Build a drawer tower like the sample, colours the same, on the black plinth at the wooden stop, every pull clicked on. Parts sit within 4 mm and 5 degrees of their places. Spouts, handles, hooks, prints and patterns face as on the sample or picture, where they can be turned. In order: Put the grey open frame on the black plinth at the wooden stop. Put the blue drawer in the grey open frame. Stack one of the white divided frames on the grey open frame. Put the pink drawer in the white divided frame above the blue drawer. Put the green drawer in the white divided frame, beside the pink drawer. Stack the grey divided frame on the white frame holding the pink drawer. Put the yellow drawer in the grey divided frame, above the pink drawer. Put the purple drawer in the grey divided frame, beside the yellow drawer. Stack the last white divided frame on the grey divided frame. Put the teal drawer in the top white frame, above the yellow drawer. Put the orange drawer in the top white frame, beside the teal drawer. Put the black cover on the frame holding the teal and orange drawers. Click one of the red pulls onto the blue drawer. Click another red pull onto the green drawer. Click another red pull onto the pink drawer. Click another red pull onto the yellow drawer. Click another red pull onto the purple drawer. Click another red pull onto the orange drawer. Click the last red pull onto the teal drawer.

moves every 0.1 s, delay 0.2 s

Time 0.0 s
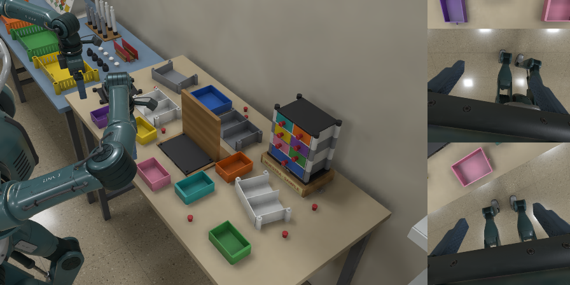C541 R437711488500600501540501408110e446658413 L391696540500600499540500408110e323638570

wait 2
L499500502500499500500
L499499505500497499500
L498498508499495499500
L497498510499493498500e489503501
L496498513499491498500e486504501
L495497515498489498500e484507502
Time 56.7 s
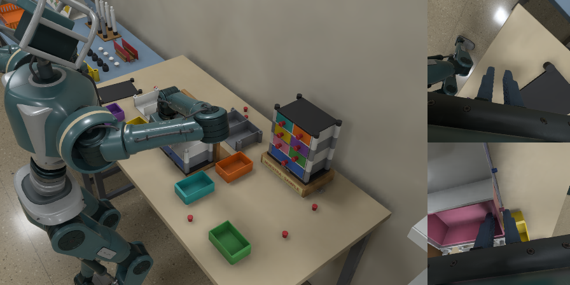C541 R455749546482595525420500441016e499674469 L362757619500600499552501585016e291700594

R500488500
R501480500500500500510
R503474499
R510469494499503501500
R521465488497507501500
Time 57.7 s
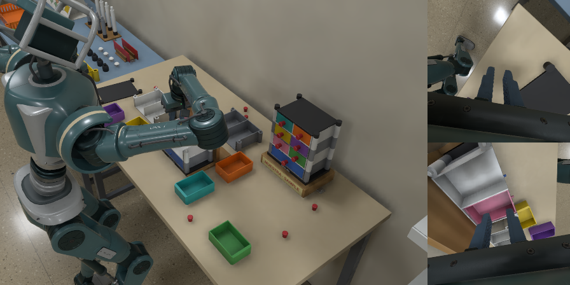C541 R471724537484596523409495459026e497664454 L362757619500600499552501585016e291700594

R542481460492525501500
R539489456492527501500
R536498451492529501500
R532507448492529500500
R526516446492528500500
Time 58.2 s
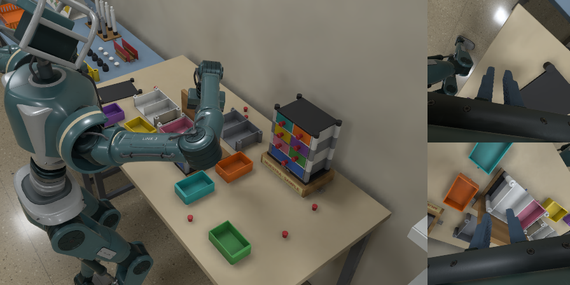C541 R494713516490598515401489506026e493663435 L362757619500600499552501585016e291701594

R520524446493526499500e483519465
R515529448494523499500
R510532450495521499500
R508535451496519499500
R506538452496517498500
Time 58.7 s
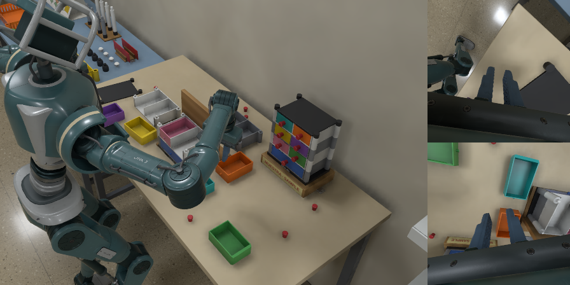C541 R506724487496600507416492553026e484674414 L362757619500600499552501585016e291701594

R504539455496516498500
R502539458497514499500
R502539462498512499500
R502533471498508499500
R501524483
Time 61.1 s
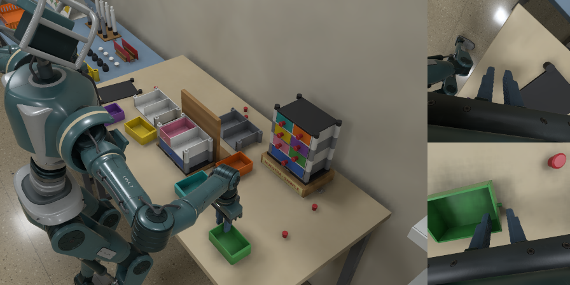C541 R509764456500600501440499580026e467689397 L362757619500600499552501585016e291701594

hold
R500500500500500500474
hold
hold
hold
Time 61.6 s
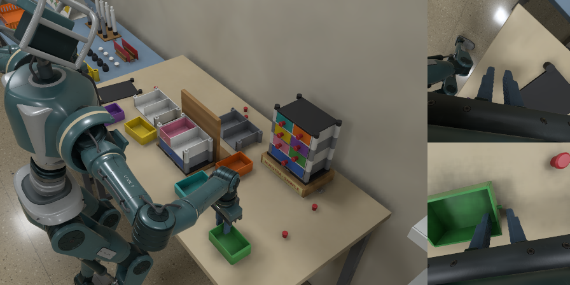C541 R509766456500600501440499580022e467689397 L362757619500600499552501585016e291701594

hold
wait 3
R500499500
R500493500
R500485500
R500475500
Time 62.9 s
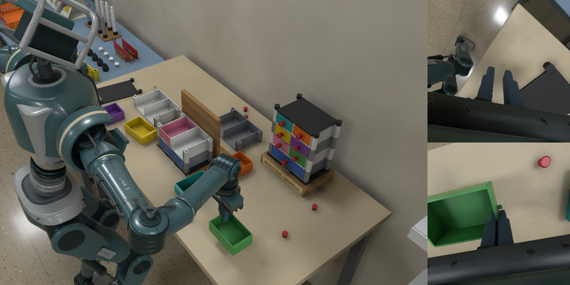C541 R509753456500600501440499580002e464690395 L362757619500600499552501585016e291701594

hold
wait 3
R500501500
hold
hold
hold
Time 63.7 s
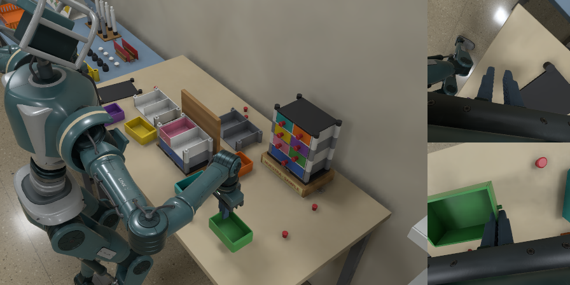C541 R509751456500600501440499580002e464690395 L362757619500600499552501585016e291701594

R499495504
R499489511
R498479521499497500500
R497470529499493500500
R494464536499488500500
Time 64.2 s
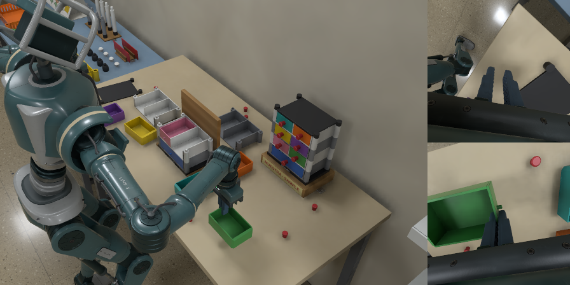C541 R509747459499600501439499580002e466689396 L362757619500600499552501585016e291701594

R490462539498483501500
R486460539497479501500
R483461536497478501500
R478461533498477502500
R474462531498477502500
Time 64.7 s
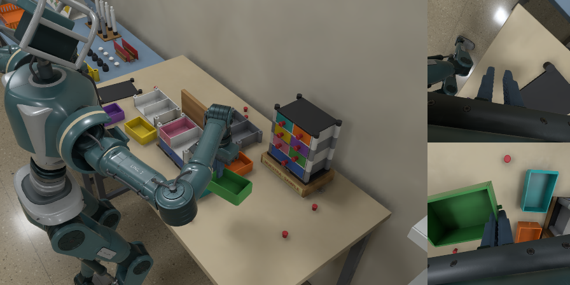C541 R503727479499600496418502558002e480681408 L362757619500600499552501585016e291701594

R469463530497477503500
R464466528498477504500e513474530
R460469526499476504500e509473529
R456473524499475504500
R452482522499475505500
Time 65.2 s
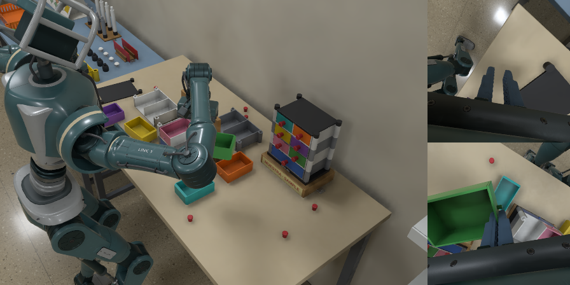C541 R486707495497600491401499517002e489668425 L362757619500600499552501585016e291701594

R450493520500474507500
R451507517501475507500
R455520514502478507500e506496526
R460534511503481507500e507503523
R465544508503482506500
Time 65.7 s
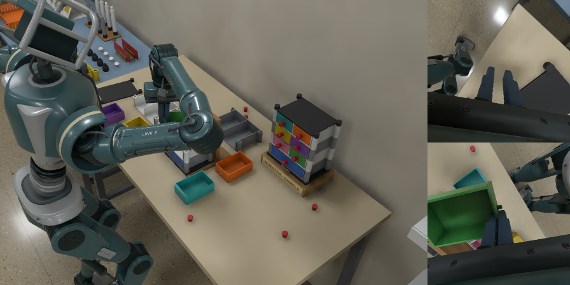C541 R460703505493599488405490470002e493658442 L362757619500600499552501585016e291701594

R471549506503484505500
R475552505503487505500
R482550505502492504500
R488545505502497502500e505522519
R496531505e502514512
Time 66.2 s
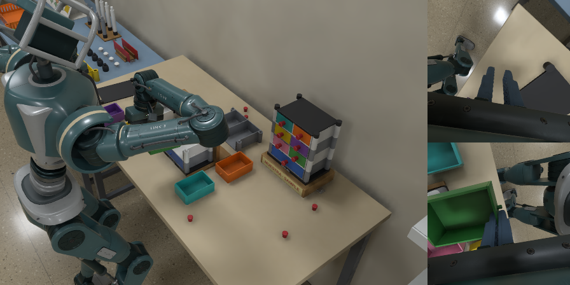C541 R442728509486598489420482442002e498665456 L362757619500600499552501585016e291700594

R502518505e502509504
R503508503e501504501
hold
R500500500
hold
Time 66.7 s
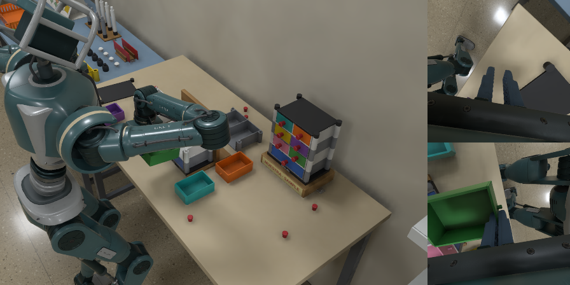C541 R441740511485598490421482441002e500672462 L362757619500600499552501585016e291701594

R501500501
R505501504
R510502508
R515504511501500499500
R519506514502500497500
R522508516503500496500
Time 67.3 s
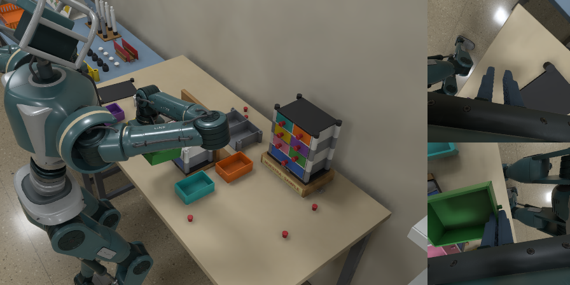C541 R443741513485598490421482441002e500673462 L362757619500600499552501585016e291700594

R524509517503500495500
R525510517504500494500
R524511517504500494500
R523510517504500494500e500500504
R521509516504500495500
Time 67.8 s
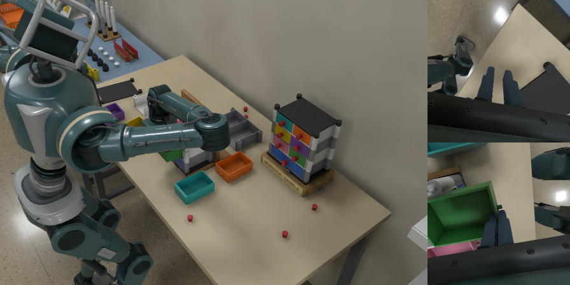C541 R455745522492600495420491441002e500675463 L362757619500600499552501585016e291700594

R517506512
R512504508
R508502506
R505501504
R502501502
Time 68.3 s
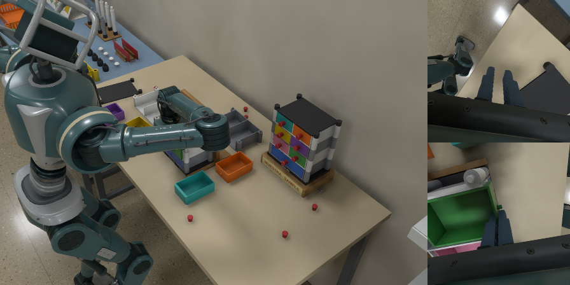C541 R465749529499600500420499440002e500676464 L362757619500600499552501585016e291701594

hold
hold
R502501501500500500514
hold
hold
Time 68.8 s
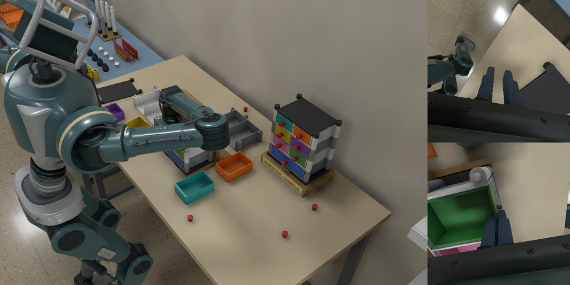C541 R466750530499600500420499440002e500676465 L362757619500600499552501585016e291701594

R499500500
R499498500
R500492500
R500485500500500500510
R501479499
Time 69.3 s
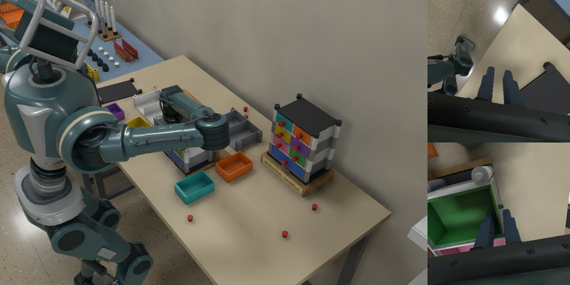C541 R467749530499600500420499440016e500676465 L362757619500600499552501585016e291701594

R503476497
R513479491
R525483484
R538485477501497500500e496496460
R547486474501494499500
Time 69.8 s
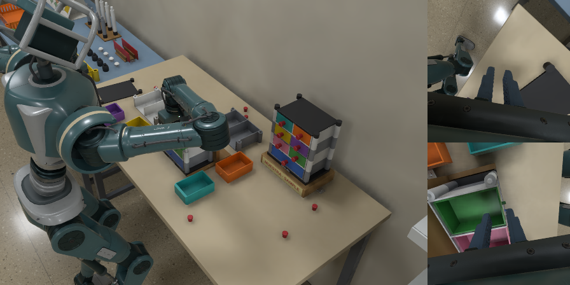C541 R471738527499600500420499440026e499672460 L362757619500600499552501585016e291701594

R553488475500489499500
R555490480500484499500
R552494491500479499500
R547499504499476499500
R542506521499473499500
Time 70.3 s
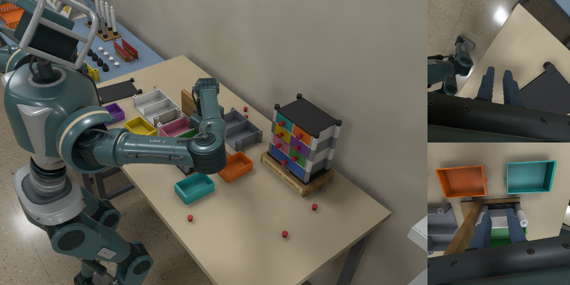C541 R498731516500600502433502426026e497673440 L362757619500600499552501585016e291700594

R536511536500470499500e508500540
R529515547500467499500e507502551
R523517552499466499500
R521519554499463500500
R521520551500460500500
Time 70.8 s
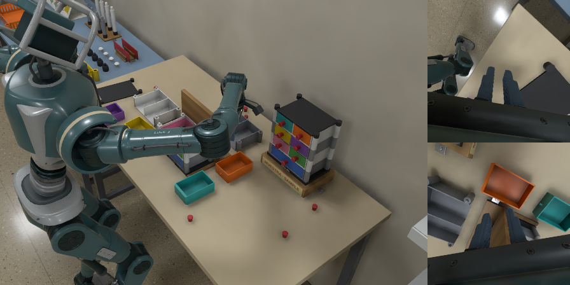C541 R518736532500600501482501402026e500674456 L362757619500600499552501585016e291701594

R521522539500460500500
R519522528500462500500
R512519516500472500500
R506515507501484499500
R502509503501493499500
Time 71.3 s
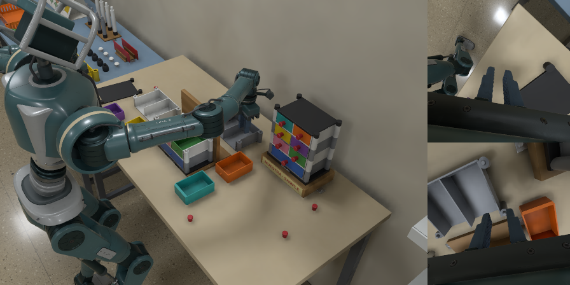C541 R530747553499600500550501413026e497683485 L362757619500600499552501585016e291701594

R500503501
hold
hold
R500507500
R500516500
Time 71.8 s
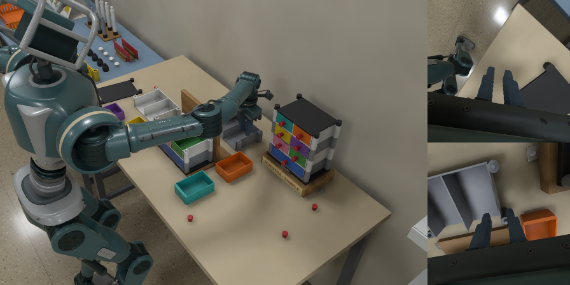C541 R530750554500600501558501419026e496686488 L362757619500600499552501585016e291701594

R499526501
R499532501
R500529500
R501521500500500499500
R500513500
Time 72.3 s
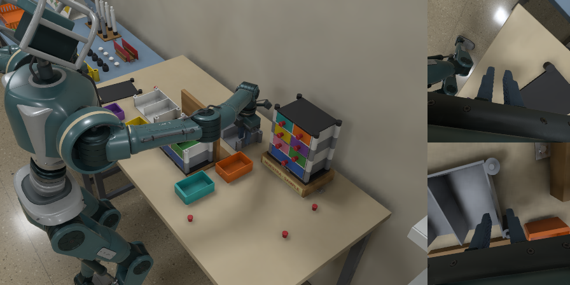C541 R530762554499600500558501418026e495691489 L362757619500600499552501585016e291701594

R499509500
R500504500
hold
hold
R500500500500500500474
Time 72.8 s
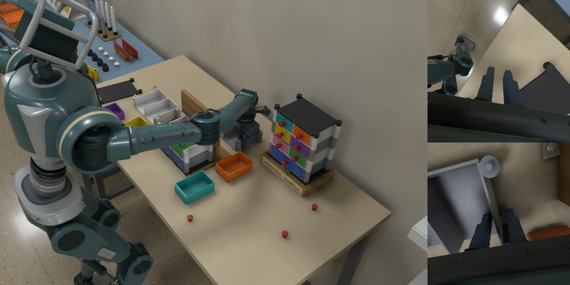C541 R530768554500600501558500418026e494695490 L362757619500600499552501585016e291701594

hold
hold
hold
hold
hold
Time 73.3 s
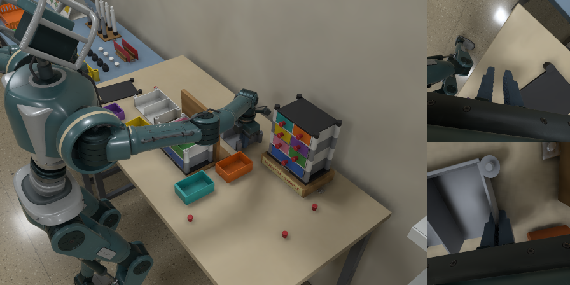C541 R530768554500600501558500418003e494695490 L362757619500600499552501585016e291701594

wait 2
R500496500
R500490500
R500479501
R500468500
R500467500
R500476500
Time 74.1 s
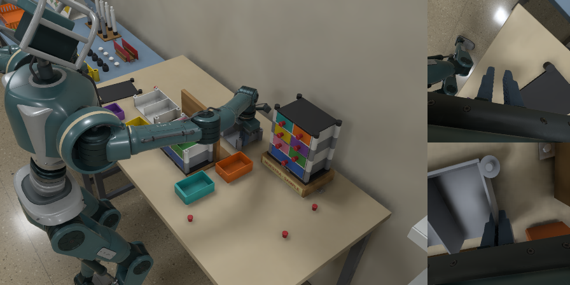C541 R530763554501600500558500419002e495692490 L362757619500600499552501585016e291701594

R500487500
R500494500
hold
hold
hold
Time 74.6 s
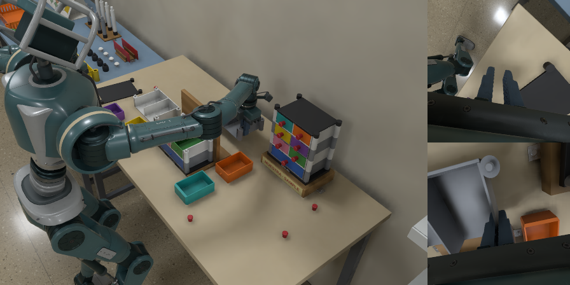C541 R530752554500600500558500418002e496687488 L362757619500600499552501585016e291701594

R500492500
R499482501
R497466502
R494453502
R490444500
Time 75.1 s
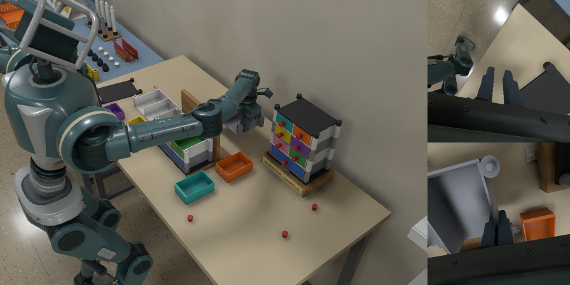C541 R530747554500600500558500419002e496685488 L362757619500600499552501585016e291701594

R486442497501499501500e499467489
R479445491e500468481
R472450484e501473474
R464458477e502479467
R457468472
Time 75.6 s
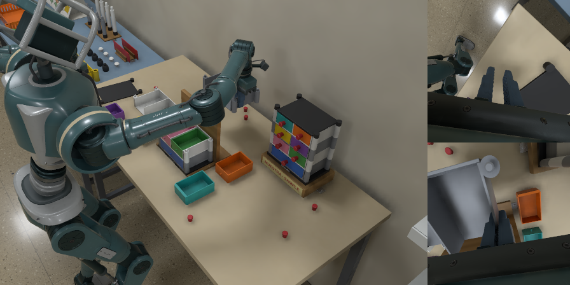C541 R522717552500600501559501419002e496669482 L362757619500600499552501585016e291701594

R453478467
R452486465
R451493463500499501500
R452499464e497497464
R454508467
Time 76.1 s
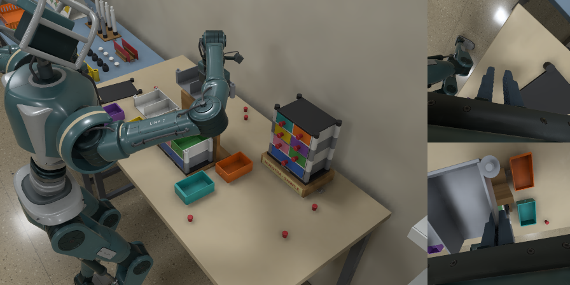C541 R498703535500600502559501419002e497661462 L362757619500600499552501585016e291701594

R460517471
R474526481
R488534492
R501542502499500500500
R509545508e505515508
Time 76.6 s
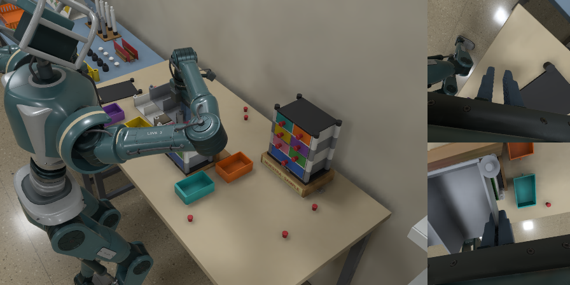C541 R478712520500600501559501420002e496663447 L362757619500600499552501585016e291701594

R509536508
R506522505
R502510502
hold
R500499500
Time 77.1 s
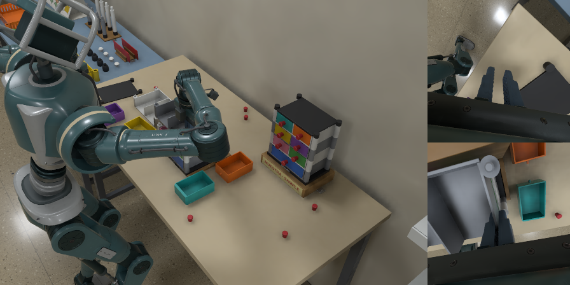C541 R481730523500600500559500419002e498671449 L362757619500600499552501585016e291701594

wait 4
R500499501
hold
hold
hold
R501507500
R502513501501499500500
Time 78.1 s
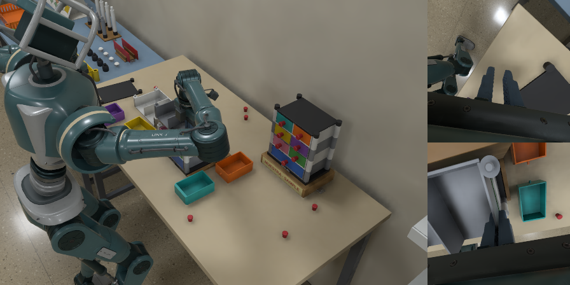C541 R481730523500600500559500420002e498671450 L362757619500600499552501585016e291701594

R503516501
R502515501
R501512501
R500510500
R500509500
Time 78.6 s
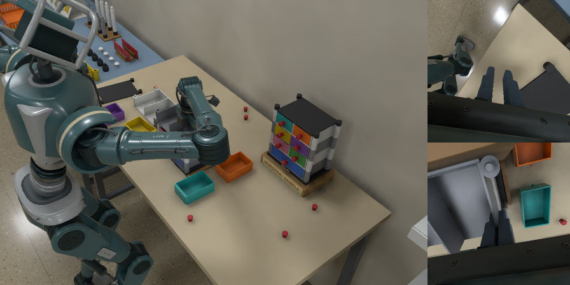C541 R482737523500600501560501420002e499674450 L362757619500600499552501585016e291701594

R500510500
R500511500
R500511499
R500509499500500500500
hold
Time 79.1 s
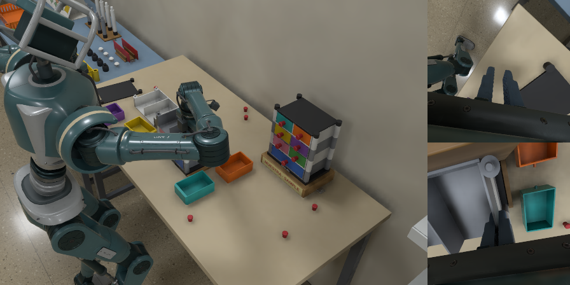C541 R482740524500600501560501420002e499676450 L362757619500600499552501585016e291700594

R500507499
R500506499
R500504499
R500502499
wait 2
R500502499500500500518 L502493498500500500510
L505485496
L509472494
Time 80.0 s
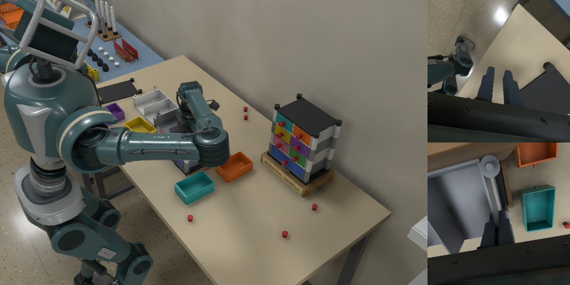C541 R482740524500600501560501420002e499676450 L362757619500600499552501585016e291701594

R500499500 L512461491500502500500e509498513
R500492500 L515453489499507500500e513495519
R500483500 L517449487499512500500e517490524
R500473501500501500500 L518448486500516500500e521483527
R499467502500504500500 L520449484500519500500e525477529
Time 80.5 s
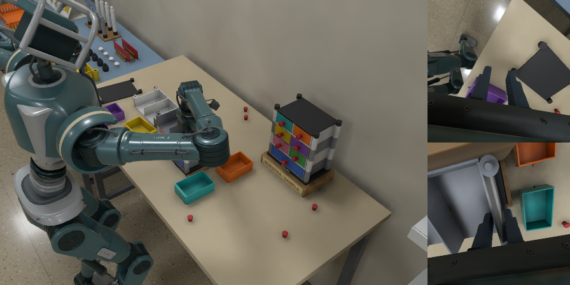C541 R482739523500600501560501420020e499676450 L368737614500600498558501581026e294699600

R499466512500513500500 L523454482499524500500
R500466524499523501500e499480524 L527459481499528499500
R501466536499530501500e497476536 L529473480499530500500
R501465545500535500500e494475544 L530488479500533500500
R501466548500536500500e491478546 L533507476500536499500
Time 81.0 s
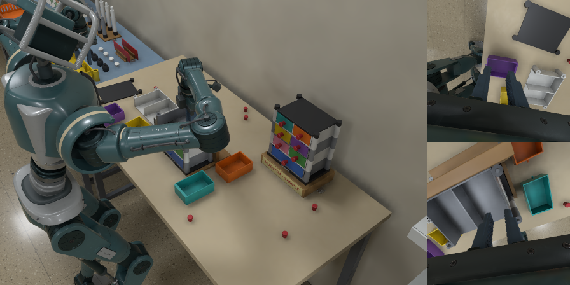C541 R482721531499600500538501407020e498668455 L380713605500600499587501549026e308686615

R502466549500536500500e487479547 L536520473499540499500
R503470545500532500500 L537529473499539499500
R503474540501526499500 L538534473500538499500
R502481529501517499500 L538535472500537499500e556488511
R502488518501510500500 L538535472500535499500e560491507
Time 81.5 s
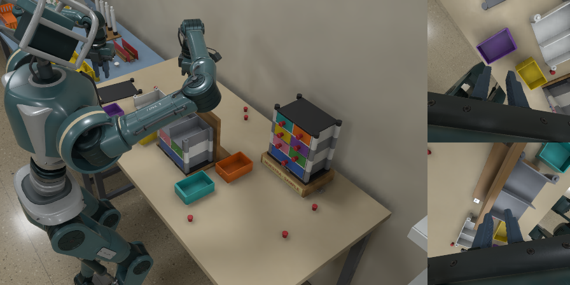C541 R483703556499600500475500403020e492656480 L398720591499600499598501481026e329671625

R502495508 L534539475500532499500e556499504
L529544479500527499500
L520547486500518499500
L511545493500509499500
L505533497
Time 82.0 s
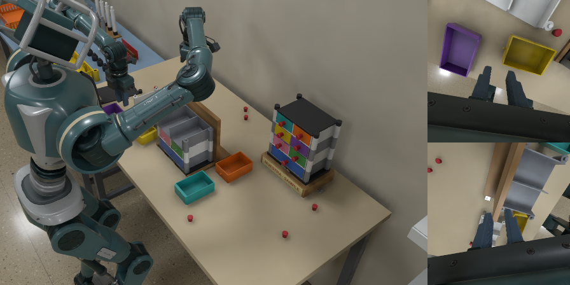C541 R484698563499600501462500407020e488653488 L416741578499600500571501430026e360668628

L502521499
L500510500500500499500
hold
L500501500
hold
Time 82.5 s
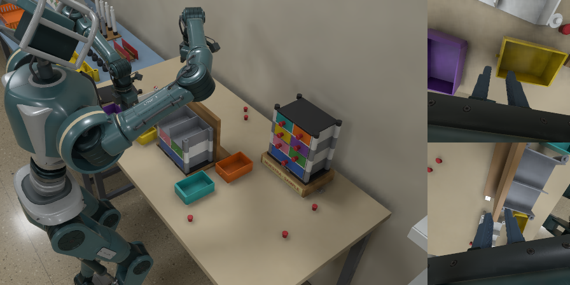C541 R484698563499600501463501407020e488653488 L417754576500600499568500426026e368676628

hold
L500504500
L500510500
L500518500499500500500e505506499
L499522500
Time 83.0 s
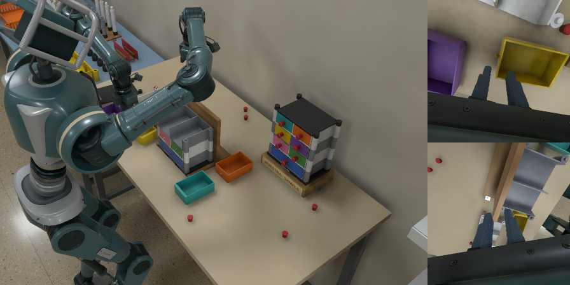C541 R484698563499600501463501407020e488653488 L418756576500600499568499426026e368677628

L499519500
L500513500
L501509500
L500506500
hold
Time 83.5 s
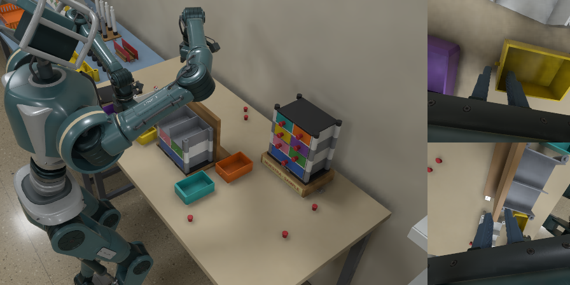C541 R484698563499600501463501407020e488653488 L417765576500600498568499426026e370681628

hold
L500500500500500500474
hold
hold
hold
